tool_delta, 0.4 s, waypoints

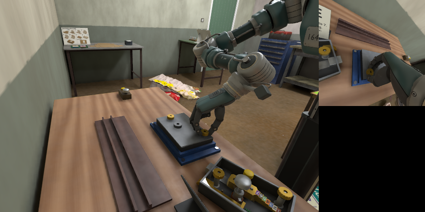R 155 301 442, 0 100 0, -100 0 8, 16, tips 15 31 124, 24 62 125, 6 61 125, -10 43 56, -22 42 51. Base. Camera 361, 2 45 89, 100 -4 0

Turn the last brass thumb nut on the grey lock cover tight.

R500501500499499544485t502518494i498492498m500493498r500500500l501499500 B500500500
